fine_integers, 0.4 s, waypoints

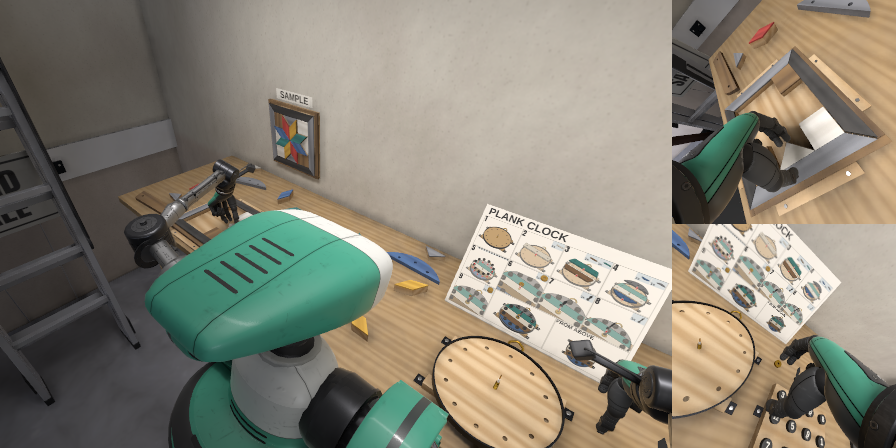R 399 -426 181, 0 0 -100, 100 2 0, 65, tips 15 7 125, 24 87 125, 6 87 125, -10 40 66, -22 40 59. L 415 680 52, 1 -27 -96, -1 -96 27, 41, tips 14 -18 124, 24 -75 126, 6 -74 125, -10 -40 66, -21 -39 59. Base. Camera -143 -274 764, 63 53 -57, 65 -76 2
39920,-42604,18135,-22000,-22365,20,6510,1507,681,12465,2371,8655,12549,617,8728,12521,-992,3990,6558,-2151,3957,5908,41513,68032,5180,28690,-102,161,4129,1446,-1833,12430,2401,-7489,12552,596,-7434,12545,-1011,-3998,6600,-2132,-3867,5920,0,0,0

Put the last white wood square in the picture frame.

39911,-42634,18130,-22000,-22363,16,6509,1508,645,12466,2368,8626,12548,620,8728,12519,-993,3976,6537,-2134,3957,5911,41494,67947,9196,31387,-114,70,4176,1452,-1784,12413,2395,-7469,12549,598,-7411,12481,-1018,-3994,6610,-2164,-3942,5854,1,2,-1
